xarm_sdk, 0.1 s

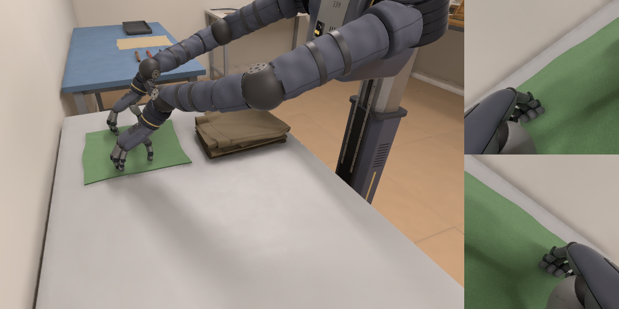R 695 -238 17, 1 7 -100, 99 10 2, 67, tips 15 5 125, 21 88 125, 4 87 125, -12 88 122, -28 88 109. L 674 -38 17, 2 -7 -100, -99 -10 -2, 67, tips 15 -6 124, 21 -88 125, 4 -88 125, -12 -89 122, -27 -91 109. Base. Camera 594 751 534, -22 -80 -56, -96 27 0
right.set_servo_cartesian([694.8, -237.8, 17.1, 179.1, -3.9, 95.8])
right.set_gripper_position(597)
right.move_thumb(14.7, 5.2, 124.5)
right.move_index(21.1, 88.0, 125.2)
right.move_middle(3.8, 87.4, 125.3)
right.move_ring(-12.4, 88.3, 121.6)
right.move_little(-27.6, 88.0, 109.0)
left.set_servo_cartesian([674.3, -37.7, 17.1, -179.1, -4.2, -84.3])
left.set_gripper_position(597)
left.move_thumb(15.2, -5.5, 124.4)
left.move_index(21.2, -87.7, 125.2)
left.move_middle(3.7, -88.3, 125.4)
left.move_ring(-12.1, -88.6, 121.9)
left.move_little(-27.2, -90.8, 108.5)
base.move(0.0, 0.0, 0.0)

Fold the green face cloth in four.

right.set_servo_cartesian([694.5, -238.1, 13.1, 179.4, -3.9, 95.8])
right.set_gripper_position(526)
right.move_thumb(14.7, 9.3, 124.5)
right.move_index(21.1, 82.5, 125.2)
right.move_middle(3.8, 83.0, 125.3)
right.move_ring(-12.4, 83.8, 121.6)
right.move_little(-27.6, 83.5, 109.0)
left.set_servo_cartesian([674.5, -37.8, 14.2, -179.3, -4.2, -84.3])
left.set_gripper_position(525)
left.move_thumb(15.2, -10.0, 124.4)
left.move_index(21.2, -82.2, 125.2)
left.move_middle(3.7, -83.8, 125.4)
left.move_ring(-12.1, -85.1, 121.9)
left.move_little(-27.2, -84.3, 109.5)
